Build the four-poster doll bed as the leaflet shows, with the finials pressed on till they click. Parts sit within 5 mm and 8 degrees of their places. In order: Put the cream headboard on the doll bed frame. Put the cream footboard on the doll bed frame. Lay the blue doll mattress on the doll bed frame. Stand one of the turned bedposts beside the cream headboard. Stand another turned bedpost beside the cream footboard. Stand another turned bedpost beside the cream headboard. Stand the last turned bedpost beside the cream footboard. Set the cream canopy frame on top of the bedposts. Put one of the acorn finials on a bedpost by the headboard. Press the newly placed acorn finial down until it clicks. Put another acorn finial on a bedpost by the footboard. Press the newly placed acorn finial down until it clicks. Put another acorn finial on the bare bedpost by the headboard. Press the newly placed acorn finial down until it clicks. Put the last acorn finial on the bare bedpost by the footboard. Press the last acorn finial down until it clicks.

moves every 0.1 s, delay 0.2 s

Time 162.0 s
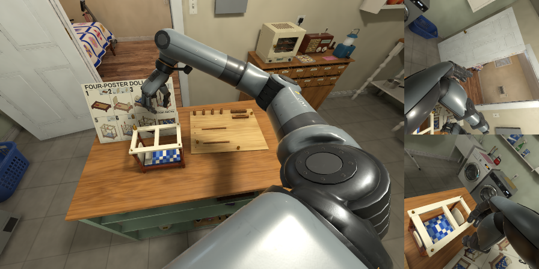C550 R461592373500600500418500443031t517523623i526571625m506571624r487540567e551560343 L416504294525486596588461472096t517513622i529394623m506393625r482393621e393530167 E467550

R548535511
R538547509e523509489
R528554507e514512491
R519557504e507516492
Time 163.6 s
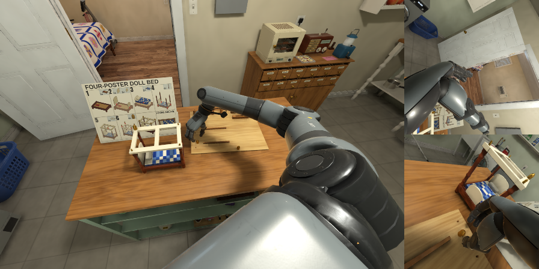C550 R493647380500600500416500445032t517523623i526571625m506571625r487541567e568577333 L416504294525486596588461472096t517513622i529394623m506393625r482393621e393530168 E467550

R500511499t500504500i500495500m500494500
R500511499i500495500m500494500
R500509499t500503501i500495500m500494500
R500506500i500495500m500494500
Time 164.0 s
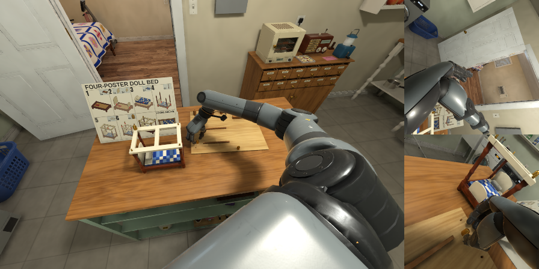C550 R493653379500600500416500445019t517528623i525564625m506563625r487541567e567579332 L416504294525486596588461472096t517513622i529394623m506393625r482393621e393530168 E467550

R500504500t500504500i500495500m500494500
Rt500506500i500495500m500494500
R500500500t500506500i499495500m500494500
Rt500503499i500498499m500498499
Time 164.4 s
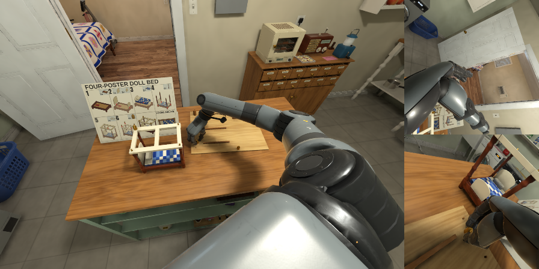C550 R493655379501600500416500445010t517531624i525559625m506556625r487541567e567580332 L416504294525486596588461472096t517513622i529394623m506393625r482393621e393530168 E467550

Rt501509497i500496498m500497497r500500498
Rt502515494i499493497m500495496r500500497
Rt502517494m500494496
Ri499491497m500493497r500500497
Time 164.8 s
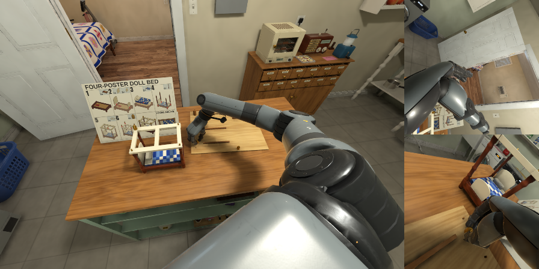C550 R493654379500600500416500445007t517533624i525558625m506555624r487541565e567580332 L416504294525486596588461472096t517513622i529394623m506393625r482393621e393530168 E467550

Rr500500497
Rt501514496i499490497
Rr500500497
R500499500
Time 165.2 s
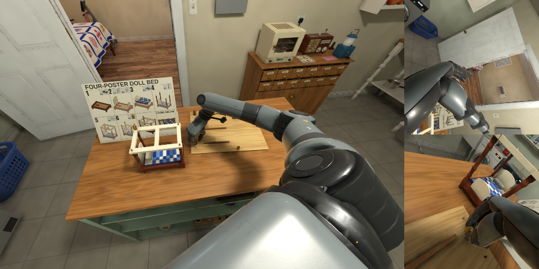C550 R493654379500600500416500445005t517534623i525559625m506554624r487541562e567580332 L416504294525486596588461472096t517513622i529394623m506393625r482393621e393530168 E467550

R500492500
R500483500i499490496r500501497e507490502
R500472500e510485503
R499462499e511483503
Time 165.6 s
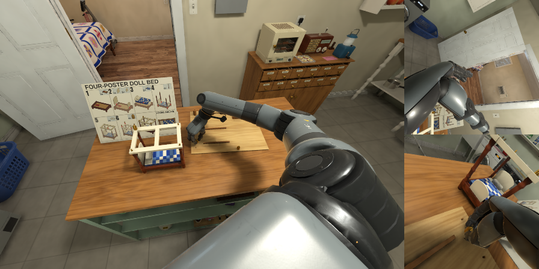C550 R493651379500600500416500445005t517534623i525558625m506554624r487541559e568578332 L416504294525486596588461472096t517513622i529394623m506393625r482393621e393530167 E467550

R498453499500499500500
R496449498t502515495m500495498r500501499
R492447497499499500500
R487448496499498500500
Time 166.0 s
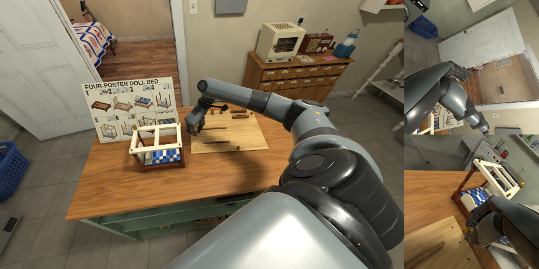C550 R492631378500600500417500445005t517534623i525558625m506554624r487542557e573570334 L416503294525486596588461472096t517513622i529394623m506393625r482393621e393530168 E467550

R481451494
R475455491500499500500e489486509
R468466488e483490510
R465479487500499500500e478497510
